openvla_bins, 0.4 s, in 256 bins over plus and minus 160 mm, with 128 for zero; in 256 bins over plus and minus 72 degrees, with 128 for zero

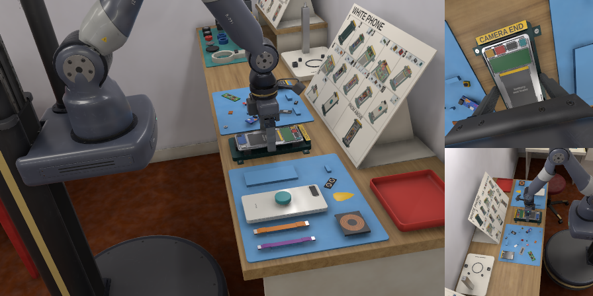R 118 -29 1079, 12 84 54, 11 52 -84, 88. Base. Camera 593, -12 -84 -53

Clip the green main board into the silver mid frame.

127 119 124 128 128 128 204 128 128 128
